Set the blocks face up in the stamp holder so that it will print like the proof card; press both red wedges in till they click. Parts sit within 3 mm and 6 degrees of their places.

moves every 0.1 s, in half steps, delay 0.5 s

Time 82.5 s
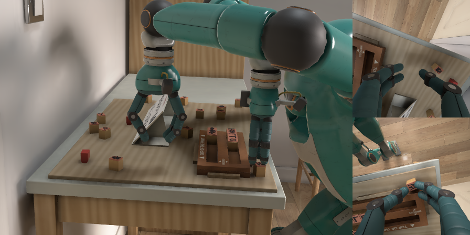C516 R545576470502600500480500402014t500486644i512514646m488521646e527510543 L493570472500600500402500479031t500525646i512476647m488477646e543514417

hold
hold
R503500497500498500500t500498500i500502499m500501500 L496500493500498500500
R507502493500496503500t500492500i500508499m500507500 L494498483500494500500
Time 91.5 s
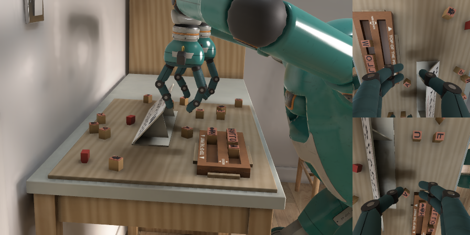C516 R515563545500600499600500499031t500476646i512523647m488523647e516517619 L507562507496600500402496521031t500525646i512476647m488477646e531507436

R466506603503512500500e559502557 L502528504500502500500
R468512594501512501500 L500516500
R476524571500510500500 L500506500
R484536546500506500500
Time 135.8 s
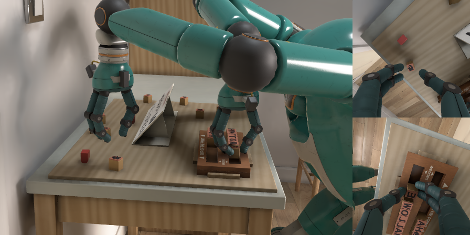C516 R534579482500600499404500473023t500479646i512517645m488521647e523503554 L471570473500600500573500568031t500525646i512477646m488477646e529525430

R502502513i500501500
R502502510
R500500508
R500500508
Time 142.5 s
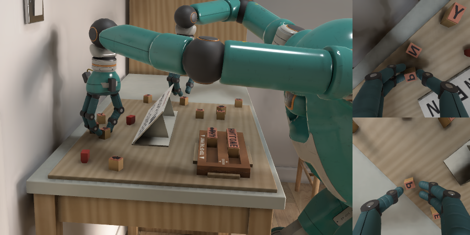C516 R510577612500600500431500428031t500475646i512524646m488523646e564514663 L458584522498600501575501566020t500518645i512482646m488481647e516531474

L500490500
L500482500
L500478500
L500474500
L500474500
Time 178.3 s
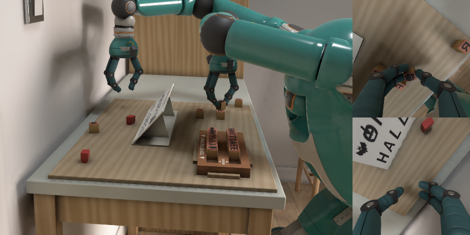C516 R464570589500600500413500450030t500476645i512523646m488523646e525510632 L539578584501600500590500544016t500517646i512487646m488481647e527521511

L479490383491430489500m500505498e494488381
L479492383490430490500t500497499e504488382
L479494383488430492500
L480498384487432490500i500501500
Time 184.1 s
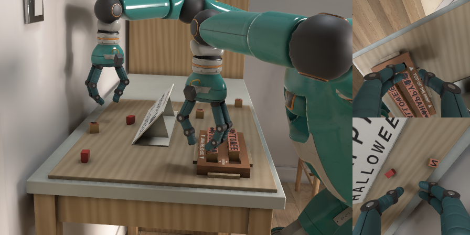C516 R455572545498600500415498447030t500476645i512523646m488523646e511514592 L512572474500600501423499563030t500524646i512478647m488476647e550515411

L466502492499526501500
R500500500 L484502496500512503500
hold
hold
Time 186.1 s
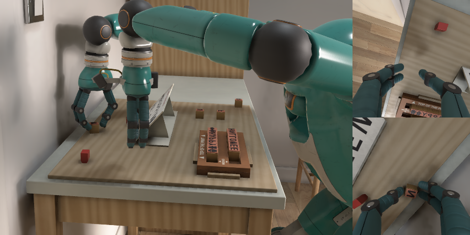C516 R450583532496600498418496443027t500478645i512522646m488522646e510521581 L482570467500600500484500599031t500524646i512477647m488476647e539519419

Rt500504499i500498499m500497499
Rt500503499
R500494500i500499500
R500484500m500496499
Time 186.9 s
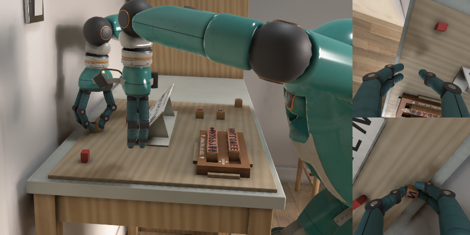C516 R451583531496600498418496443017t500483645i512515646m488519646e510521581 L482570467500600500484500599031t500524646i512477647m488476647e539519419

R584452444500510508500
R596454437500512508500
R599456434499512510500e522444488 L500500500
R600458433499512510500e526444478
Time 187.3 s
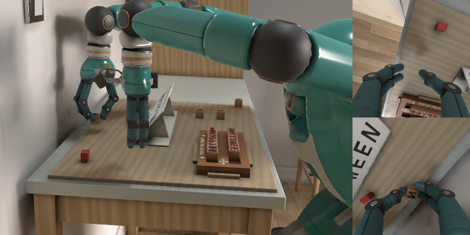C516 R454574529494600499417495445017t500483645i512515646m488519646e511514582 L482571467500600500484500599031t500524646i512477647m488476647e539519419

R602468434500512508500e526452467
R600478433499512510500e527460457 L500500500
R600494433499512510500e529466450
R600510433499512510500
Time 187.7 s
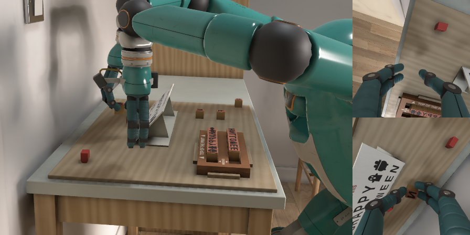C516 R474564515487599499413488452017t500483645i512515646m488519646e515503582 L482570467500600500484500599031t500524646i512477647m488476647e539519419

R600524433499512510500e521496434
R600534433499512510500e520510427
R599538434499512510500e518524423
R599538434496512510500e526524417
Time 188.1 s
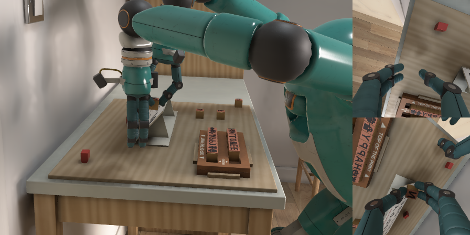C516 R492559503480598500411481459017t500483645i512515646m488519646e520495577 L482570467500600500484500599031t500524646i512477647m488476647e539519419

R592538438496512510500e529530420
R581532444497510509500e529534426
R556524462497506506500
R529512481497504503500
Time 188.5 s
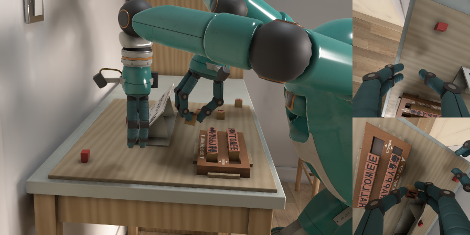C516 R514564488472596502409474467017t500483645i512515646m488519646e525493562 L482570467500600500484500599031t500524646i512477647m488476647e539519419

R511506494
hold
R499500499
hold
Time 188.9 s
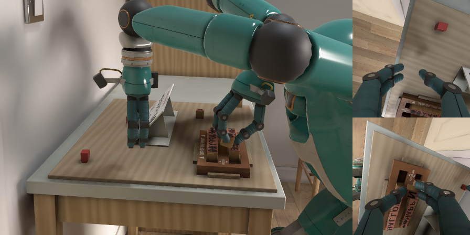C516 R533571475466594502409467475017t500483645i512515646m488519646e531500545 L483570467500600500484500599031t500524646i512477647m488476647e539519419

hold
hold
hold
R500510500501496501500
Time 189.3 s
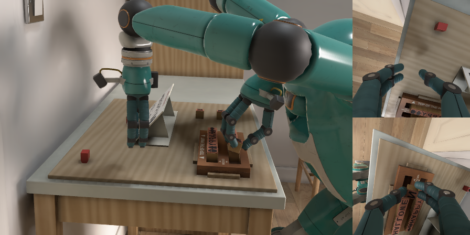C516 R535572474465594502409466476017t500483645i512515646m488519646e533501542 L482570467500600500484500599031t500524646i512477647m488476647e539519419

R501520499503494503500
R503522500
R503518500
R501514499
R503508500
R503502500501500499500
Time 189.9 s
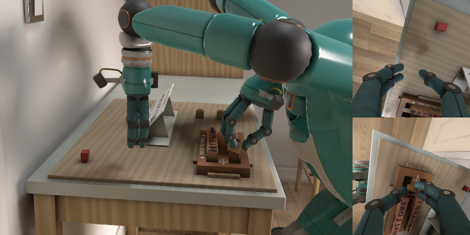C516 R535573474465593502409466475017t500483645i512515646m488519646e533501542 L482570467500600500484500599031t500524646i512477647m488476647e539519419

R506500500501500496500
R501500499498500487500
R497500500497500477500
R493502502496500469500
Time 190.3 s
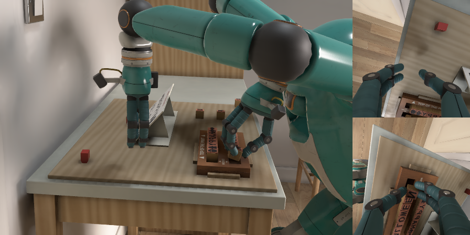C516 R535577473464593502410466473017t500483645i512515646m488519646e533503540 L482570467500600500484500599031t500524646i512477647m488476647e539519419

R490502502498500468500
R492504503498500470500
R492506506499500477500
R494506506500500489500
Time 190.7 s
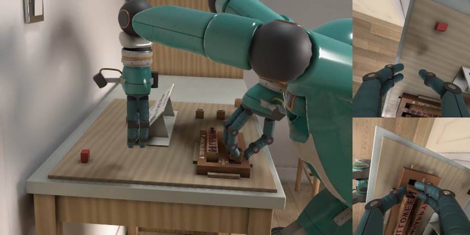C516 R536578473468595502409469473017t500483645i512515646m488519646e532504541 L483570467500600500484500599031t500524646i512477647m488476647e539519419

R497504506
hold
R500502503
hold
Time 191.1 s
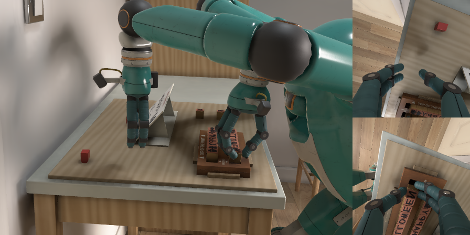C516 R534578474492600500404492474017t500483645i512515646m488519646e524512547 L482570467500600500484500599031t500524646i512477647m488476647e539519419

hold
Rt500501500m500497499
Rm500499500 L499500501
Rt500499500i500501500m500501500 L493500504500498500500
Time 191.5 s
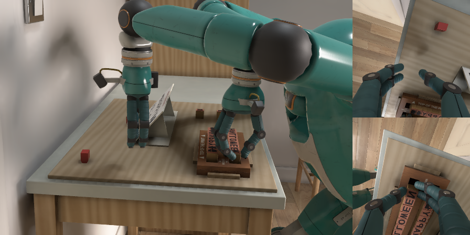C516 R534579475495600500404495474017t500483645i512515646m488519646e523512548 L483570467500600500484500599031t500524646i512477647m488476647e539519419

R500498500t500498500i500503500m500502500 L482500510500494500500
R500492500t500496500i500504500m500504500 L457504522500488500500
R497486503t500500499i500501500m500500499 L434508534500484500500
R489476512500494500500t500496500i500505500m500503500e498480517 L418514543499480501500
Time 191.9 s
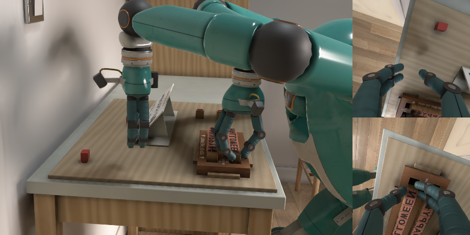C516 R534579475495600500404495474017t500482645i512515646m488519646e523512548 L482570467500600500484500599031t500524646i512477647m488476647e539519419

R479466527500488500500m500502500 L412520546499478501500
R462460549500478500500i500505501 L423526540499480501500
R445462569501470499500t500498500 L443528531499484501500
R434464581503466497500 L465522519
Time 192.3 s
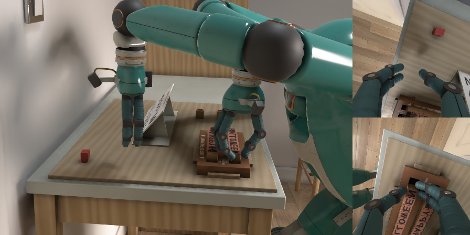C516 R534578475494600500404495474023t500479645i512518646m488522646e523512548 L476571471500600501478500598031t500524646i512477647m488476647e533520427

R433464585503462497500 L485512507501496501500
R433464585501462499500e479492588 L496504502
R431466586501462499500
R430474588503462497500 L500500500
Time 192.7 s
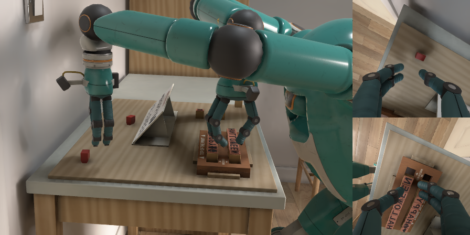C516 R530572481494600500407495465029t500477645i512522646m488523646e521508555 L461575479501600500465500594031t500524646i512477647m488476647e524522441

R430484588503460497500
R431492586501460499500
R431496586501462499500e500508572
R430504588503462500500
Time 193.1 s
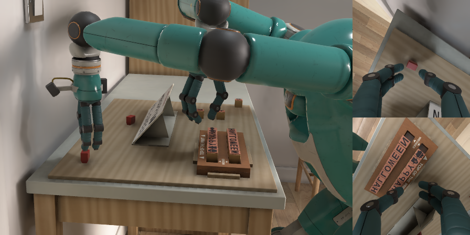C516 R513563501496600499421496438030t500476645i512523647m488523646e514507579 L456578481500600501461500592031t500524646i512477647m488476647e521524446

R430512585501462499500
R430526585501460499500
R431538584501460499500
R437544578500464500500
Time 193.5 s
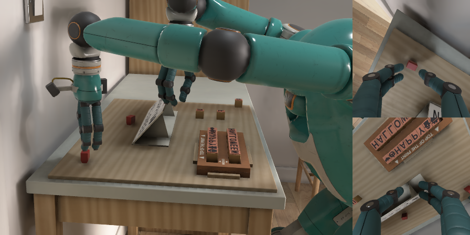C516 R500560518498600499439498421030t500476645i512523647m488523646e512509592 L456578481500600501461499592031t500524646i512477647m488476647e521524446

R445548569500470500500
R462546549500478500500e503518525
R478540526500488500500e500514511
R490526510500494500500
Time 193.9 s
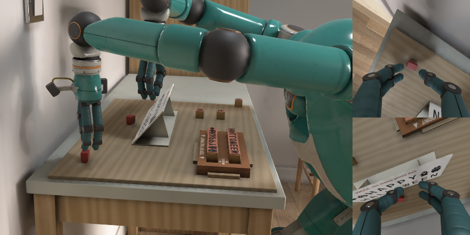C516 R485563537499600500464500407030t500476645i512523647m488523646e513514606 L456578481500600501461499592031t500524646i512477647m488476647e521524446

R497518503
hold
R501502499
hold
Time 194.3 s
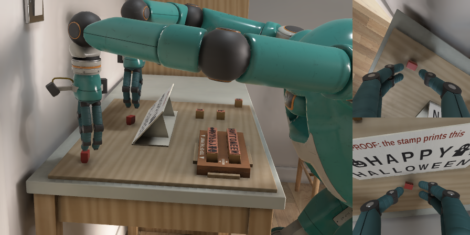C516 R473574552500600500487500401030t500476645i512523647m488523646e514521615 L456578481500600501461499592031t500524646i512477647m488476647e521524446

hold
hold
hold
hold
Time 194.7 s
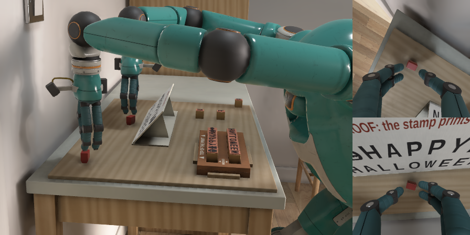C516 R472577553500600500488500401030t500476645i512523647m488523646e513522616 L456578481500600501461499592031t500524646i512477647m488476647e521524446

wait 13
L499510501497508500500
L499520501497516500500
L499524501500512500500
L500520500
L500516500
L500512500t500495500i500504500m500504500
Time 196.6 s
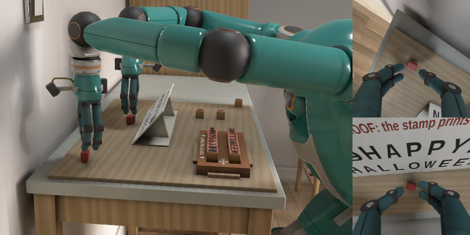C516 R472577553500600500488500401030t500476645i512523647m488523646e513522615 L456578481500600500463500593031t500524646i512477647m488476647e521525446

L500508500t500494500i500505500m500505500
Lt500494500i500505500m500505500
Lt500496500i500505500m500505500
L500500500t500497499i500502500m500501500
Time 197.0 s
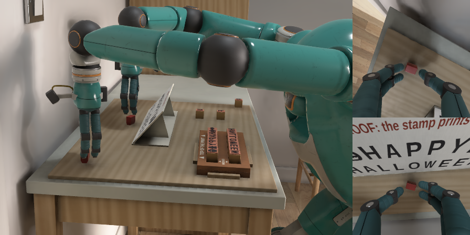C516 R472577553500600500488500401030t500476645i512523647m488523646e513522615 L456583481500600500468500595031t500524646i512477647m488476647e521527446

Lt500497498i500502499m500501499
Lt500495498i500504498m500502499
Lt500496499i500504499
Li500505499
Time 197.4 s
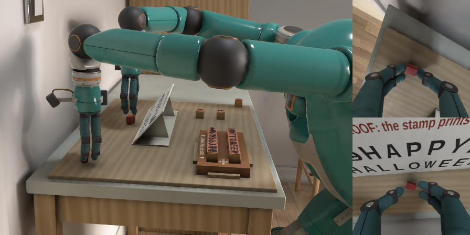C516 R472577553500600500488500401030t500476645i512523647m488523646e513522615 L456584481500600500468500595021t500519646i512481647m488481647e521527446

L500494500
L500486500
L504472498500502500500
L511460497500508497500
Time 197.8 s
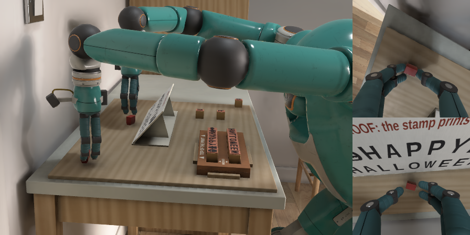C516 R472577553500600500488500401030t500476645i512523647m488523646e513522615 L456584481500600500468500595017t500517645i512481647m488484646e521527446

L532458495500524494500
Re501500501 L556464493500542492500e520474461
L582472487503558489500e531476441
L597482485502570486500
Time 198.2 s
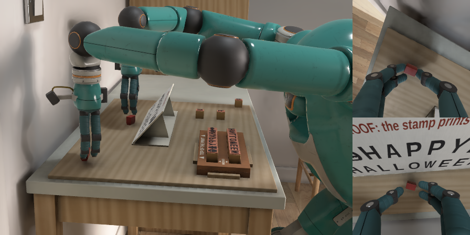C516 R472577553500600500488500401030t500476645i512523647m488523646e513522615 L456582481500600500468500595017t500517645i512481647m488484646e521527446

L606488482505578483500
L607490483507580481500
L607496483509578481500
L607498483512578481500
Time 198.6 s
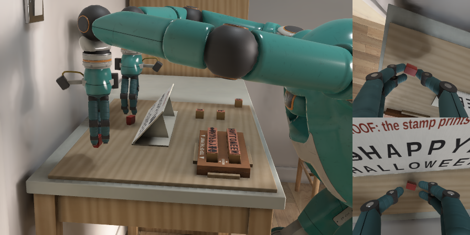C516 R472577553500600500488500401030t500476645i512523647m488523646e513522616 L467573480505600500496501600017t500517645i512481647m488484646e526521438

L609502482515578481500
L604506483515576481500e540502455
L597508485517570483500
L587510487515562484500
